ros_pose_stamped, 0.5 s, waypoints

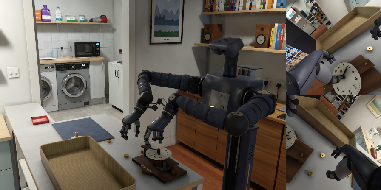R 545 -209 98, 2 0 -100, 100 2 2, 52, tips 15 13 124, 24 80 125, 6 80 126, -10 40 66, -21 39 60. L 541 -4 140, 3 0 -100, -100 -2 -3, 52, tips 15 -13 125, 24 -80 126, 6 -80 126, -10 -40 66, -21 -39 60. Base. Camera 1219 914 666, -54 -81 -25, -83 55 1
right_pose: {position: {x: 0.5447, y: -0.2086, z: 0.0978}, orientation: {x: 0.700, y: 0.714, z: 0.005, w: 0.005}}
right_gripper: {position: 0.0522}
right_thumb: {thumb_x: 0.0146, thumb_y: 0.0128, thumb_z: 0.1245}
right_index: {index_x: 0.0241, index_y: 0.0799, index_z: 0.1255}
right_middle: {middle_x: 0.0063, middle_y: 0.0799, middle_z: 0.1255}
right_ring: {ring_x: -0.0096, ring_y: 0.0402, ring_z: 0.0658}
right_little: {little_x: -0.0212, little_y: 0.0392, little_z: 0.0596}
left_pose: {position: {x: 0.5413, y: -0.0039, z: 0.1403}, orientation: {x: -0.713, y: 0.701, z: -0.010, w: 0.009}}
left_gripper: {position: 0.0525}
left_thumb: {thumb_x: 0.0152, thumb_y: -0.0127, thumb_z: 0.1247}
left_index: {index_x: 0.0235, index_y: -0.0804, index_z: 0.1255}
left_middle: {middle_x: 0.0062, middle_y: -0.0801, middle_z: 0.1255}
left_ring: {ring_x: -0.0099, ring_y: -0.0403, ring_z: 0.0656}
left_little: {little_x: -0.0211, little_y: -0.0393, little_z: 0.0599}
base: {forward: 0.0000, left: 0.0000, turn_left: 0.000}

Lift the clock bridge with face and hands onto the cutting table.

right_pose: {position: {x: 0.5203, y: -0.1069, z: 0.1114}, orientation: {x: 0.689, y: 0.725, z: 0.006, w: 0.007}}
right_gripper: {position: 0.0517}
right_thumb: {thumb_x: 0.0146, thumb_y: 0.0129, thumb_z: 0.1245}
right_index: {index_x: 0.0240, index_y: 0.0801, index_z: 0.1255}
right_middle: {middle_x: 0.0063, middle_y: 0.0800, middle_z: 0.1255}
right_ring: {ring_x: -0.0096, ring_y: 0.0402, ring_z: 0.0652}
right_little: {little_x: -0.0207, little_y: 0.0388, little_z: 0.0599}
left_pose: {position: {x: 0.5114, y: 0.1003, z: 0.1124}, orientation: {x: -0.724, y: 0.690, z: -0.008, w: 0.010}}
left_gripper: {position: 0.0522}
left_thumb: {thumb_x: 0.0148, thumb_y: -0.0130, thumb_z: 0.1247}
left_index: {index_x: 0.0234, index_y: -0.0797, index_z: 0.1254}
left_middle: {middle_x: 0.0061, middle_y: -0.0802, middle_z: 0.1255}
left_ring: {ring_x: -0.0100, ring_y: -0.0402, ring_z: 0.0656}
left_little: {little_x: -0.0213, little_y: -0.0394, little_z: 0.0592}
base: {forward: -0.0001, left: 0.0000, turn_left: 0.000}
